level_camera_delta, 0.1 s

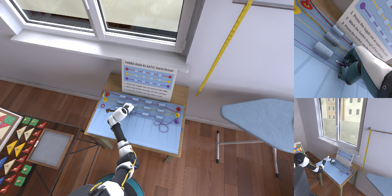R -155 1122 492, 8 100 -2, 23 0 97, 1, tips 18 35 107, 18 58 108, 6 43 74, -10 40 66, -22 39 59. Base. Camera 1118, -1 88 48, 100 1 0

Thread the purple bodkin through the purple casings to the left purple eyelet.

R500500499500500500499t500500500i500499500m500500499r500500500l500500500
